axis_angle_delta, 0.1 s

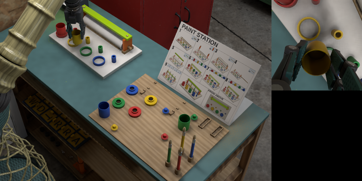R 652 124 125, 0 0 -100, 69 -72 0, 47. Base. Camera -153 -1259 1407, 44 51 -73, 76 -65 0

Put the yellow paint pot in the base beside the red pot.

position: 0.4 4.1 -0.8; rotation: 0.82 -0.56 0.08 0.3; gripper: 3.8
base: 0.0 0.0 0.0
